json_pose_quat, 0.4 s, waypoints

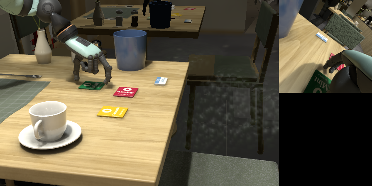R 297 306 777, 0 0 -100, 100 -4 0, 82, tips 15 -2 124, 25 95 126, 5 95 125, -11 40 66, -27 38 59. Camera 671 -748 1170, -19 91 -37, 98 20 -1
{"arm": {"position": [0.297, 0.306, 0.777], "rotation": [0.001, -0.721, -0.693, -0.002], "gripper": 0.082, "thumb": [0.015, -0.002, 0.124], "index": [0.025, 0.095, 0.126], "middle": [0.005, 0.095, 0.125], "ring": [-0.011, 0.040, 0.066], "little": [-0.027, 0.038, 0.059]}}

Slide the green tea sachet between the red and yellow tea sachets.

{"arm": {"position": [0.297, 0.307, 0.765], "gripper": 0.060, "thumb": [0.015, 0.009, 0.124], "index": [0.024, 0.084, 0.125], "middle": [0.005, 0.085, 0.125], "ring": [-0.011, 0.041, 0.066], "little": [-0.027, 0.037, 0.059]}}
